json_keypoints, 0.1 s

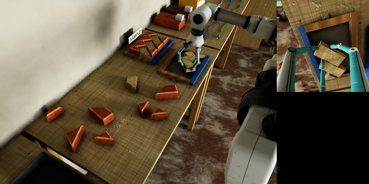R 466 -537 42, 3 -2 -100, 78 -62 3, 54, tips 0 -28 198, 31 17 199, -31 18 199. Base. Camera 110 427 774, 43 -59 -69, -81 -59 0
{"arm": {"points": [462.3, -534.6, 162.2, 436.8, -513.8, 41.0, 494.6, -559.7, 43.4], "thumb": [0.0, -28.3, 197.8], "index": [31.2, 17.4, 198.9], "middle": [-31.4, 17.6, 199.2]}, "base": [0.0, 0.0, 0.000]}

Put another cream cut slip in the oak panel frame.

{"arm": {"points": [461.7, -533.9, 156.5, 442.6, -518.1, 35.5, 488.3, -554.5, 37.6], "thumb": [0.0, -21.3, 195.9], "index": [0.7, 9.9, 190.4], "middle": [-0.4, 9.1, 190.2]}, "base": [0.0, -0.1, 0.000]}
